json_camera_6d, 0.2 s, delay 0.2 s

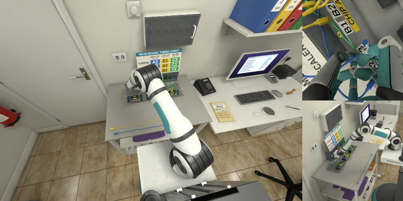R -115 -163 1089, 17 -20 96, -98 6 19, 19, tips 0 -9 148, 26 -9 108, 16 21 108, -7 15 145, 20 7 93. Base. Camera 1731, 0 -59 -81
{"arm": {"position": [-0.115, -0.163, 1.089], "rotation": [0.100, 0.978, 0.183, -0.980, 0.065, 0.190], "gripper": 0.019, "thumb": [0.000, -0.009, 0.148], "index": [0.026, -0.009, 0.108], "middle": [0.016, 0.021, 0.108], "ring": [-0.007, 0.015, 0.145], "little": [0.020, 0.007, 0.093]}, "base": [0.000, 0.000, 0.000]}

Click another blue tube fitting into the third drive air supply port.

{"arm": {"position": [-0.115, -0.162, 1.089], "rotation": [0.100, 0.978, 0.182, -0.979, 0.064, 0.191], "gripper": 0.032, "thumb": [0.000, -0.021, 0.147], "index": [0.026, -0.008, 0.109], "middle": [0.016, 0.022, 0.108], "ring": [-0.012, 0.018, 0.147], "little": [0.020, 0.007, 0.094]}, "base": [0.000, 0.000, 0.000]}
